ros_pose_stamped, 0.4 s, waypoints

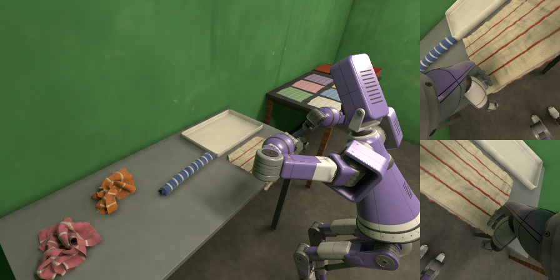R 369 -166 883, -34 0 -94, 94 0 -34, 40, tips 15 19 124, 21 74 125, 4 74 125, -13 75 122. L 369 129 883, -34 0 -94, -94 0 34, 40, tips 15 -19 125, 21 -75 125, 4 -74 125, -12 -75 121. Base. Camera 20 1061 1702, 53 -64 -56, -75 -66 5
right_pose: {position: {x: 0.3686, y: -0.1663, z: 0.8829}, orientation: {x: -0.695, y: -0.698, z: 0.123, w: 0.122}}
right_gripper: {position: 0.0398}
right_thumb: {thumb_x: 0.0152, thumb_y: 0.0195, thumb_z: 0.1243}
right_index: {index_x: 0.0209, index_y: 0.0745, index_z: 0.1252}
right_middle: {middle_x: 0.0040, middle_y: 0.0740, middle_z: 0.1253}
right_ring: {ring_x: -0.0125, ring_y: 0.0749, ring_z: 0.1215}
left_pose: {position: {x: 0.3687, y: 0.1287, z: 0.8831}, orientation: {x: 0.697, y: -0.696, z: -0.123, w: 0.122}}
left_gripper: {position: 0.0401}
left_thumb: {thumb_x: 0.0149, thumb_y: -0.0193, thumb_z: 0.1245}
left_index: {index_x: 0.0211, index_y: -0.0747, index_z: 0.1250}
left_middle: {middle_x: 0.0042, middle_y: -0.0740, middle_z: 0.1252}
left_ring: {ring_x: -0.0124, ring_y: -0.0746, ring_z: 0.1213}
base: {forward: 0.0000, left: 0.0000, turn_left: 0.000}

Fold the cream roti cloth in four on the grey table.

right_pose: {position: {x: 0.3760, y: -0.1666, z: 0.8868}, orientation: {x: -0.696, y: -0.699, z: 0.115, w: 0.113}}
right_gripper: {position: 0.0442}
right_thumb: {thumb_x: 0.0152, thumb_y: 0.0165, thumb_z: 0.1243}
right_index: {index_x: 0.0209, index_y: 0.0775, index_z: 0.1252}
right_middle: {middle_x: 0.0040, middle_y: 0.0770, middle_z: 0.1253}
right_ring: {ring_x: -0.0125, ring_y: 0.0779, ring_z: 0.1215}
left_pose: {position: {x: 0.3754, y: 0.1292, z: 0.8880}, orientation: {x: 0.698, y: -0.697, z: -0.115, w: 0.114}}
left_gripper: {position: 0.0434}
left_thumb: {thumb_x: 0.0149, thumb_y: -0.0173, thumb_z: 0.1245}
left_index: {index_x: 0.0211, index_y: -0.0767, index_z: 0.1250}
left_middle: {middle_x: 0.0042, middle_y: -0.0770, middle_z: 0.1252}
left_ring: {ring_x: -0.0124, ring_y: -0.0776, ring_z: 0.1213}
base: {forward: 0.0000, left: 0.0001, turn_left: 0.000}
